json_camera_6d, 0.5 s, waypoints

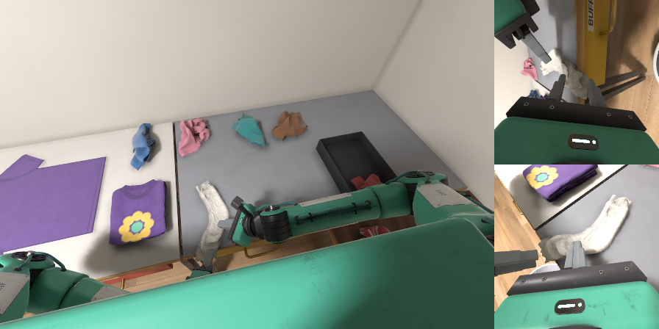R -79 191 674, -72 19 66, 30 -78 55, 0. L -108 287 633, 9 -30 95, -6 95 30, 44. Base. Head -12 54. Camera 1512, 0 -59 -81
{"right": {"position": [-0.079, 0.191, 0.674], "rotation": [-0.620, -0.602, -0.504, 0.304, -0.776, 0.552], "gripper": 0.000}, "left": {"position": [-0.108, 0.287, 0.633], "rotation": [0.994, 0.084, -0.063, -0.062, 0.951, 0.303], "gripper": 0.044}, "base": [0.000, 0.000, 0.000], "head": [-0.211, 0.942]}

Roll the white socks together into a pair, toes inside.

{"right": {"position": [-0.089, 0.200, 0.704], "rotation": [-0.620, -0.602, -0.504, 0.305, -0.776, 0.552], "gripper": 0.000}, "left": {"position": [-0.104, 0.278, 0.659], "rotation": [0.995, 0.075, -0.059, -0.047, 0.926, 0.374], "gripper": 0.040}, "base": [0.000, 0.000, 0.000], "head": [-0.212, 0.942]}
